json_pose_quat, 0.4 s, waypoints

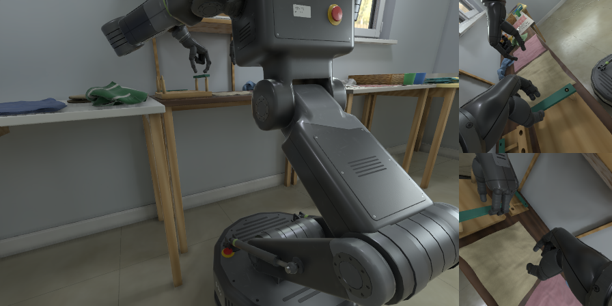R 502 -76 933, 0 0 -100, 93 37 0, 18, tips 15 24 124, 15 70 126, 7 44 74, -10 41 66, -21 39 59. L 511 111 897, 0 0 -100, -3 100 0, 30, tips 15 -24 124, 23 -69 125, 7 -69 125, -10 -40 66, -22 -38 59. Base. Camera -510 427 848, 87 -38 -32, -41 -91 -3
{"right": {"position": [0.502, -0.076, 0.933], "rotation": [0.000, 0.560, 0.828, 0.002], "gripper": 0.018, "thumb": [0.015, 0.024, 0.124], "index": [0.015, 0.070, 0.126], "middle": [0.007, 0.044, 0.074], "ring": [-0.010, 0.041, 0.066], "little": [-0.021, 0.039, 0.059]}, "left": {"position": [0.511, 0.111, 0.897], "rotation": [0.002, -0.014, 1.000, -0.001], "gripper": 0.030, "thumb": [0.015, -0.024, 0.124], "index": [0.023, -0.069, 0.125], "middle": [0.007, -0.069, 0.125], "ring": [-0.010, -0.040, 0.066], "little": [-0.022, -0.038, 0.059]}, "base": [0.000, 0.000, 0.000]}

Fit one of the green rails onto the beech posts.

{"right": {"position": [0.502, -0.076, 0.932], "rotation": [0.000, 0.558, 0.830, 0.002], "gripper": 0.017, "thumb": [0.014, 0.025, 0.124], "index": [0.016, 0.070, 0.125], "middle": [0.007, 0.043, 0.074]}, "left": {"position": [0.522, 0.113, 0.897], "rotation": [0.002, -0.020, 1.000, -0.001], "gripper": 0.016, "thumb": [0.015, -0.031, 0.124], "index": [0.023, -0.061, 0.126], "middle": [0.007, -0.061, 0.125], "little": [-0.021, -0.038, 0.059]}}
